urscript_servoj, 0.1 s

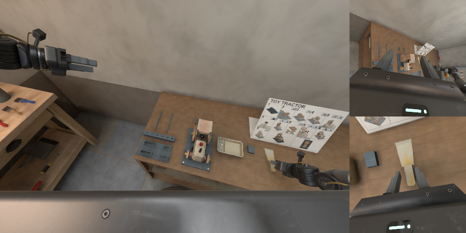R joints 43 73 -121 87 15 -20 -72, 332 -611 836, 47 -13 -87, -26 -97 0, 38. L joints 91 73 -79 108 -42 24 -54, 557 316 1334, 44 -75 -50, -43 -66 61, 70. Torso joints 938. Base. Head 0 55. Camera 123 0 1623, 57 0 -82, 0 -100 0
servoj([0.7432, 1.2812, -2.1092, 1.5121, 0.2681, -0.3533, -1.2540]) # right
rq_move(168) # right
servoj([1.5873, 1.2816, -1.3814, 1.8930, -0.7331, 0.4147, -0.9497]) # left
rq_move(93) # left
set_torso([0.938])
set_base([0.000, 0.000, 0.0000])
set_head([-0.0018, 0.9592])

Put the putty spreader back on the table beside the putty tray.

servoj([0.7689, 1.3999, -2.1035, 1.6767, 0.2632, -0.3942, -1.3278]) # right
servoj([1.5873, 1.2827, -1.3813, 1.8942, -0.7331, 0.4147, -0.9495]) # left
set_base([0.000, 0.000, -0.0001])
